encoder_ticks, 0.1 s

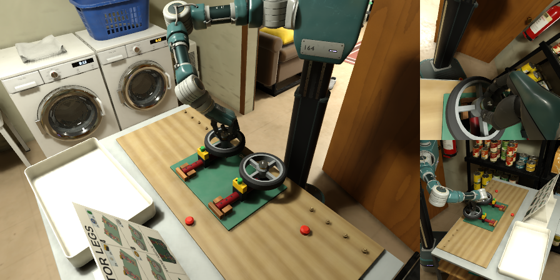R joints 87 66 -111 105 122 -67 -96, 386 -215 105, -1 -1 -100, -52 86 0, 20, tips 15 29 124, 23 64 125, 6 64 125, -10 40 63, -21 39 57. Torso joints 791. Base. Camera 1060 118 703, -67 -39 -64, -47 88 -5
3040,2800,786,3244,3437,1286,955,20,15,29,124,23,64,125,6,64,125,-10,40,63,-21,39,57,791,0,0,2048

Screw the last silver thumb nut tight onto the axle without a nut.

3037,2895,776,3329,3377,1472,1216,5,17,45,119,22,58,123,6,55,121,-10,40,61,-20,40,54,791,0,0,2048
